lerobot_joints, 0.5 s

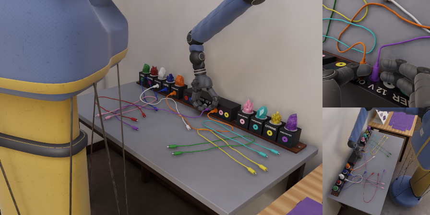R joints 79 35 -120 88 -75 -9 78, 670 -374 42, -20 -31 -93, 34 87 -36, 19, tips 0 -22 158, 15 20 160, -15 20 160. Torso joints 919. Base. Camera -837 -649 723, 86 30 -41, 34 -94 2
{"j1.pos": 79.2, "j2.pos": 35.4, "j3.pos": -120.3, "j4.pos": 87.5, "j5.pos": -74.9, "j6.pos": -9.1, "j7.pos": 77.5, "grip.pos": 13, "thumb_x.pos": 0.0, "thumb_y.pos": -21.5, "thumb_z.pos": 158.4, "index_x.pos": 15.2, "index_y.pos": 20.1, "index_z.pos": 159.9, "middle_x.pos": -15.2, "middle_y.pos": 19.9, "middle_z.pos": 159.9, "t1.pos": 918.6, "forward.pos": 0.0, "left.pos": 0.0, "turn_left.pos": 0.0}

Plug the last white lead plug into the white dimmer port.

{"j1.pos": 81.7, "j2.pos": 36.5, "j3.pos": -121.0, "j4.pos": 96.5, "j5.pos": -75.4, "j6.pos": -14.2, "j7.pos": 73.0, "grip.pos": 12, "thumb_x.pos": 0.0, "thumb_y.pos": -20.5, "thumb_z.pos": 158.4, "index_x.pos": 15.2, "index_y.pos": 19.2, "index_z.pos": 160.0, "middle_x.pos": -15.2, "middle_y.pos": 20.3, "middle_z.pos": 160.2, "t1.pos": 918.6, "forward.pos": -0.2, "left.pos": 0.1, "turn_left.pos": 0.0}
